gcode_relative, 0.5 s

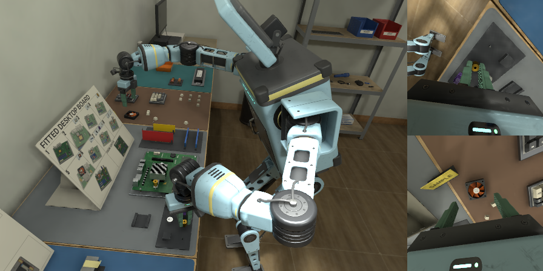R 652 -378 98, -1 0 -100, -40 -92 1, 82. L 426 336 28, -1 1 -100, 97 23 -1, 15. Base. Camera 492 896 764, -15 -81 -57, -99 14 7

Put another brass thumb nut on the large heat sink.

T2 G91 G1 X3.1 Y-12.1 Z53.2 A0.0 B0.0 C6.9 S0.4
